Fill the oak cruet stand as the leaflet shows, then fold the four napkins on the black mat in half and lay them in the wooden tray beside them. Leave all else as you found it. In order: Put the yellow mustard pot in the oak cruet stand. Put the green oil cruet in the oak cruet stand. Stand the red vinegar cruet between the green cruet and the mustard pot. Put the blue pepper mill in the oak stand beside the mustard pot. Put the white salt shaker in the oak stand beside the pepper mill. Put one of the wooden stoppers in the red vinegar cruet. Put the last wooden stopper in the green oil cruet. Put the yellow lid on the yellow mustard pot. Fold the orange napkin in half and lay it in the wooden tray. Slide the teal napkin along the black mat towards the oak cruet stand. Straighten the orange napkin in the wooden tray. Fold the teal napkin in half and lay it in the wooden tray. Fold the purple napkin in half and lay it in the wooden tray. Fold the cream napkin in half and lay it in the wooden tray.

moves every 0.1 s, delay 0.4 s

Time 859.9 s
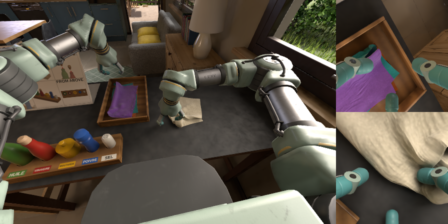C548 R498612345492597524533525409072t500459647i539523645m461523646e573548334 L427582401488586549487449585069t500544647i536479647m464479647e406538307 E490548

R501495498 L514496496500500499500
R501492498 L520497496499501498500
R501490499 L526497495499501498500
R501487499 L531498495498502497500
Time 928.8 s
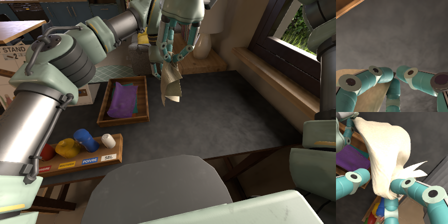C548 R501536335483598510516512402021t500461647i508502645m492503646e575504321 L494575373514599507482496598005t500515647i508497646m492497646e442530315 E490548

hold
hold
hold
hold
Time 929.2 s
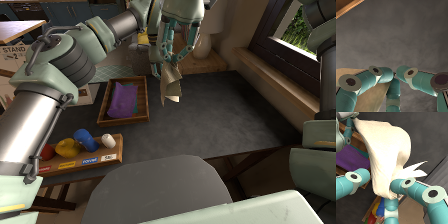C548 R501536335483598510516512402021t500461647i508502645m492503646e575504321 L494575373514599507482496598005t500515647i508497646m492497646e442530315 E490548

hold
hold
hold
hold
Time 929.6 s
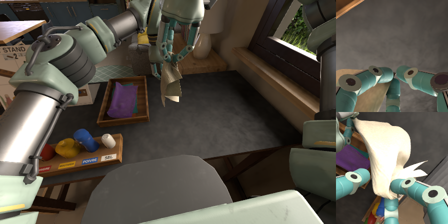C548 R501536335483598510516512402021t500461647i508502645m492503646e575504321 L494575373514599507482496598005t500515647i508497646m492497646e442530315 E490548

hold
hold
hold
hold
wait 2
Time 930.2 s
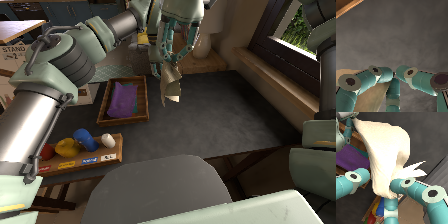C548 R501536335483598510516512402021t500461647i508502645m492503646e575504321 L494575373514599507482496598005t500515647i508497646m492497646e442530315 E490548

hold
hold
hold
hold
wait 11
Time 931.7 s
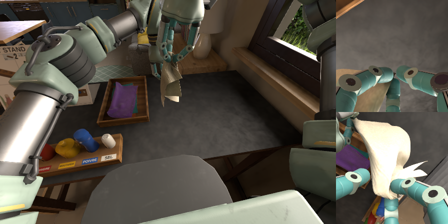C548 R501536335483598510516512402021t500461647i508502645m492503646e575504321 L494575373514599507482496598005t500515647i508497646m492497646e442530315 E490548

hold
hold
hold
hold
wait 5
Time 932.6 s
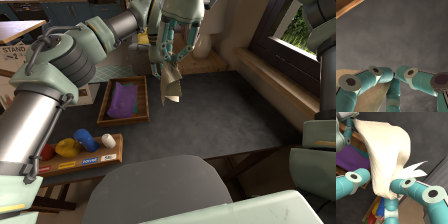C548 R501536335483598510516512402021t500461647i508502645m492503646e575504321 L494575373514599507482496598005t500515647i508497646m492497646e442530315 E490548

hold
hold
hold
hold
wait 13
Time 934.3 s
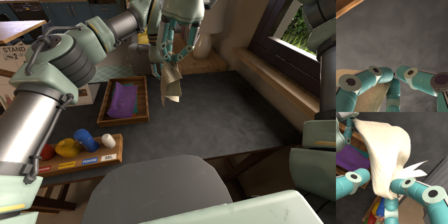C548 R501536335483598510516512402021t500461647i508502645m492503646e575504321 L494575373514599507482496598005t500515647i508497646m492497646e442530315 E490548

hold
hold
hold
hold
hold
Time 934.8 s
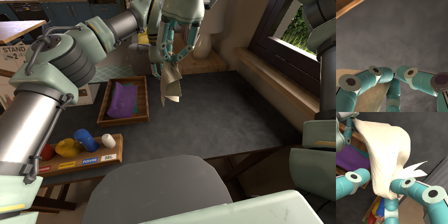C548 R501536335483598510516512402021t500461647i508502645m492503646e575504321 L494575373514599507482496598005t500515647i508497646m492497646e442530315 E490548

hold
hold
hold
hold
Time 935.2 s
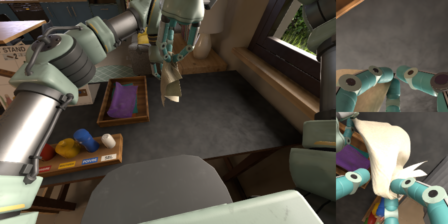C548 R501536335483598510516512402021t500461647i508502645m492503646e575504321 L494575373514599507482496598005t500515647i508497646m492497646e442530315 E490548

hold
hold
hold
hold
hold
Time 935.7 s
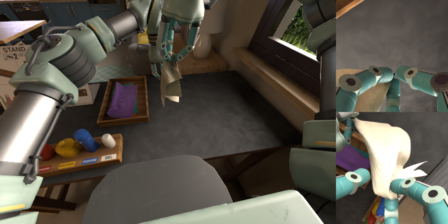C548 R501536335483598510516512402021t500461647i508502645m492503646e575504321 L494575373514599507482496598005t500515647i508497646m492497646e442530315 E490548

hold
hold
hold
hold
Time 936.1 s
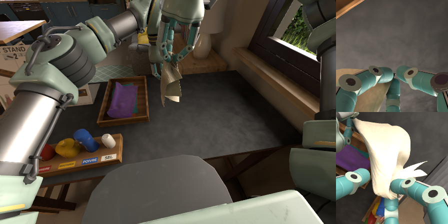C548 R501536335483598510516512402021t500461647i508502645m492503646e575504321 L494575373514599507482496598005t500515647i508497646m492497646e442530315 E490548

hold
hold
hold
hold
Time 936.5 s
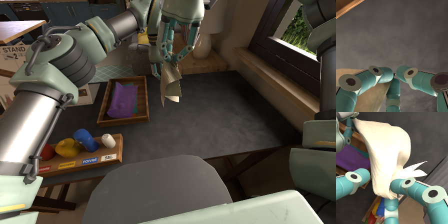C548 R501536335483598510516512402021t500461647i508502645m492503646e575504321 L494575373514599507482496598005t500515647i508497646m492497646e442530315 E490548

hold
hold
hold
hold
hold
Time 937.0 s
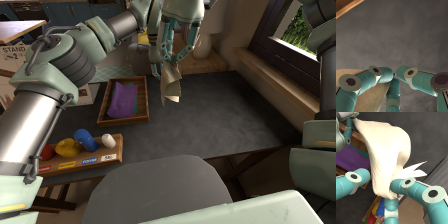C548 R501536335483598510516512402021t500461647i508502645m492503646e575504321 L494575373514599507482496598005t500515647i508497646m492497646e442530315 E490548

hold
hold
hold
hold
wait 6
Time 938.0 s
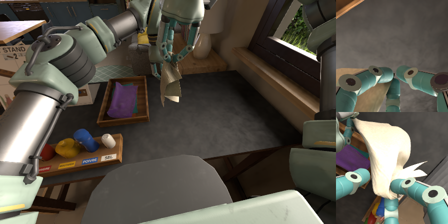C548 R501536335483598510516512402021t500461647i508502645m492503646e575504321 L494575373514599507482496598005t500515647i508497646m492497646e442530315 E490548

hold
hold
hold
hold
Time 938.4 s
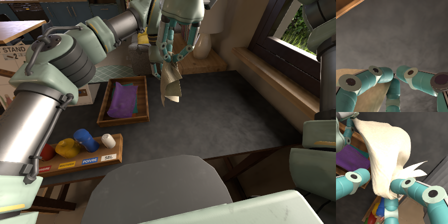C548 R501536335483598510516512402021t500461647i508502645m492503646e575504321 L494575373514599507482496598005t500515647i508497646m492497646e442530315 E490548

hold
hold
hold
hold
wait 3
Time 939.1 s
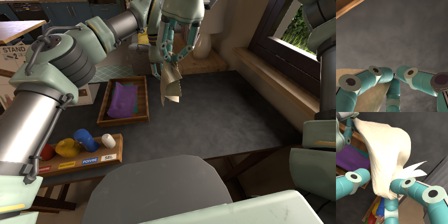C548 R501536335483598510516512402021t500461647i508502645m492503646e575504321 L494575373514599507482496598005t500515647i508497646m492497646e442530315 E490548

hold
hold
hold
hold
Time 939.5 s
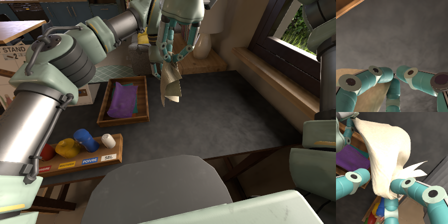C548 R501536335483598510516512402021t500461647i508502645m492503646e575504321 L494575373514599507482496598005t500515647i508497646m492497646e442530315 E490548

hold
hold
hold
hold
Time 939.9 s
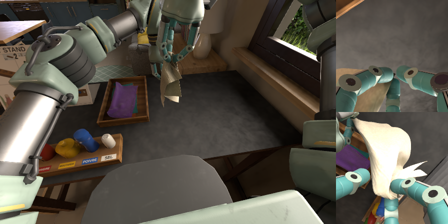C548 R501536335483598510516512402021t500461647i508502645m492503646e575504321 L494575373514599507482496598005t500515647i508497646m492497646e442530315 E490548

hold
hold
hold
hold
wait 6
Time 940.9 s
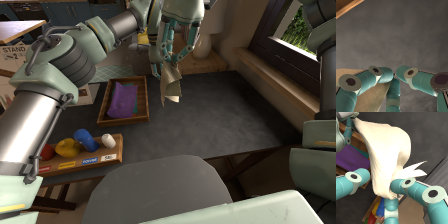C548 R501536335483598510516512402021t500461647i508502645m492503646e575504321 L494575373514599507482496598005t500515647i508497646m492497646e442530315 E490548

R500500498 L500498499
R500503497 L500498500
R501507496501500499500 L500498503502500500500
R502512495502500499500 L499498505503500501500
R502516493503500499500 L499497507504500501500
R502519493503500500500 L499496509504499502500
R503521492503500500500 L500496510505499502500
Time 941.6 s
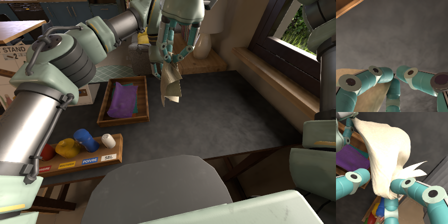C548 R501536335483598510516512402021t500461647i508502645m492503646e576505321 L494575373514599507482496598005t500515647i508497646m492497646e443530315 E490548

R503522493503501499500 L501496509505499502500
R504523493503501499500 L502497509506499502500
R504524494503501498500 L502497508506499502500
R504525495 L502497508506499502500
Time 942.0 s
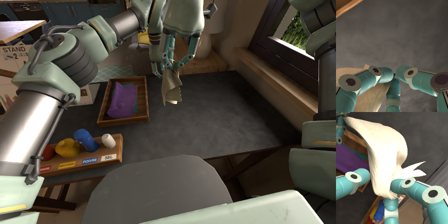C548 R502542333483598512516515402021t500461647i508502645m492503646e578508322 L494574377512599511481491598005t500515647i508497646m492497646e445530315 E490548

R505525495502500498500 L502497507506499502500
R505525496502500499500 L503496506506500502500
R505525496503500499500 L503496506506500502500e507505500
R504524497503500499500 L503495505507500502500
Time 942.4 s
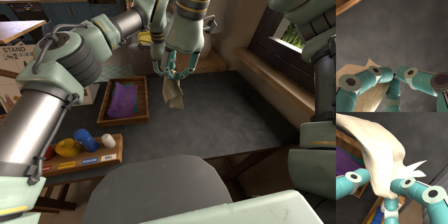C548 R503550332485598516515518403021t500461647i508502645m492503646e579512324 L495574380509598517481485597005t500515647i508497646m492497646e447529315 E490548

R504523498 L503495504507499501500
R504522499502500499500 L503494503507499502500
R504520500502500499500 L503493503507499502500
R504519500502500499500 L503493503506499502500
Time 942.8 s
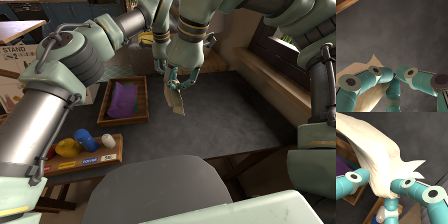C548 R505558331486597518515520403021t500461647i508502645m492503646e581517325 L496573383507597523481478596005t500515647i508497646m492497646e449530315 E490548

R503516500502500499500 L503494502506499501500
R502512500 L502495501505499501500
R501508499 L501496500
R501504499
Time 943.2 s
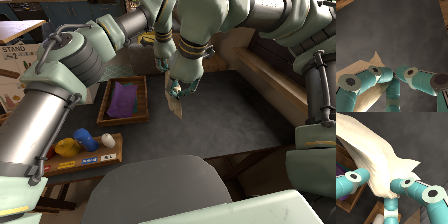C548 R507566331487597521515523404021t500461647i508502645m492503646e583521326 L497571385505595531481471594005t500515647i508497646m492497646e449529315 E490548

hold
R500500499
hold
hold
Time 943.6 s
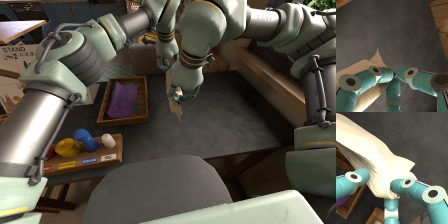C548 R508570332488597522515524404021t500461647i508502645m492503646e583523327 L498570386503593535480466592005t500515647i508497646m492497646e449529314 E490548

hold
hold
R488498496 L487498496
R482498495 L481499495
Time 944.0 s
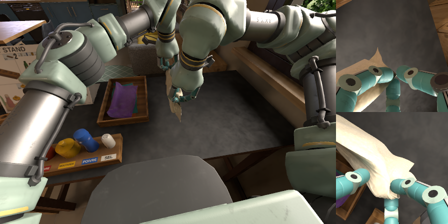C548 R508570332488597522515524404021t500461647i508502645m492503646e584523327 L498570386503593536480466592005t500515647i508497646m492497646e449529314 E490548

R500498499 L500498499
R524499503 L525499503
R524499503 L525498502
R504499499 L504498498
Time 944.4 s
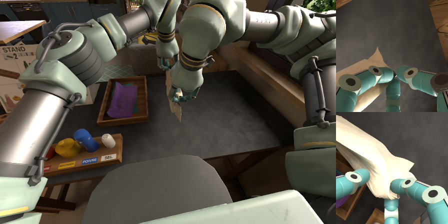C548 R507570331487597522515524404021t500461647i508502645m492503646e581523327 L497570386503593536480466592005t500515647i508497646m492497646e446529315 E490548

R479499495 L478498495
R469499494 L468499494
R493498498 L493499498
R524498503 L524499502
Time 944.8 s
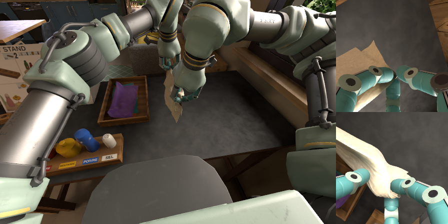C548 R512570332487597522515524404021t500461647i508502645m492503646e587524326 L503570386503594535480466592005t500515647i508497646m492497646e453528314 E490548

R527498502 L527499501
R507499498 L506498498
R479499495 L479498495
R468499495 L467499495
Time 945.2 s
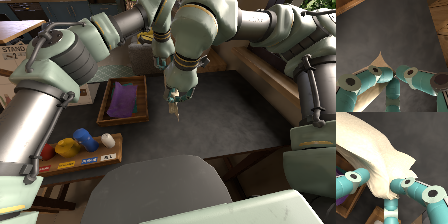C548 R505570331488597522516524404021t500461647i508502645m492503646e583523327 L495570386504593536480466592005t500515647i508497646m492497646e448528314 E490548

R492499499 L492499498
R524499503 L524499502
R527498502 L528498501
R507498498 L507498497
